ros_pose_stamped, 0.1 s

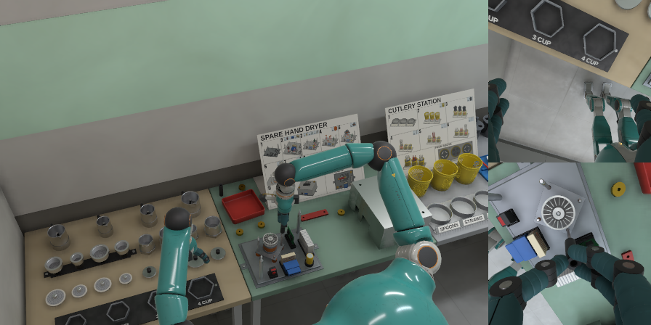R 489 -67 1027, 4 -5 -100, 76 -65 6, 2, tips 0 -10 145, 12 7 146, -12 12 147. L 484 328 1085, 0 0 -100, 0 -100 0, 126, tips 0 75 145, 12 -74 147, -12 -74 147. Base. Camera -331 736 2346, 58 -45 -68, -62 -78 -1
right_pose: {position: {x: 0.4895, y: -0.0667, z: 1.0274}, orientation: {x: 0.908, y: 0.418, z: 0.009, w: 0.031}}
right_gripper: {position: 0.0021}
right_thumb: {thumb_x: 0.0000, thumb_y: -0.0099, thumb_z: 0.1445}
right_index: {index_x: 0.0115, index_y: 0.0065, index_z: 0.1455}
right_middle: {middle_x: -0.0115, middle_y: 0.0120, middle_z: 0.1469}
left_pose: {position: {x: 0.4844, y: 0.3278, z: 1.0852}, orientation: {x: 1.000, y: 0.000, z: 0.000, w: 0.000}}
left_gripper: {position: 0.1261}
left_thumb: {thumb_x: 0.0000, thumb_y: 0.0751, thumb_z: 0.1454}
left_index: {index_x: 0.0115, index_y: -0.0740, index_z: 0.1466}
left_middle: {middle_x: -0.0115, middle_y: -0.0740, middle_z: 0.1466}
base: {forward: 0.0000, left: 0.0000, turn_left: 0.000}

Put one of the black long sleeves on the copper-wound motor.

right_pose: {position: {x: 0.4897, y: -0.0668, z: 1.0227}, orientation: {x: 0.908, y: 0.418, z: 0.010, w: 0.031}}
right_gripper: {position: 0.0000}
right_thumb: {thumb_x: 0.0000, thumb_y: -0.0037, thumb_z: 0.1416}
right_index: {index_x: 0.0115, index_y: 0.0069, index_z: 0.1459}
right_middle: {middle_x: -0.0115, middle_y: 0.0020, middle_z: 0.1429}
base: {forward: 0.0000, left: 0.0001, turn_left: 0.000}
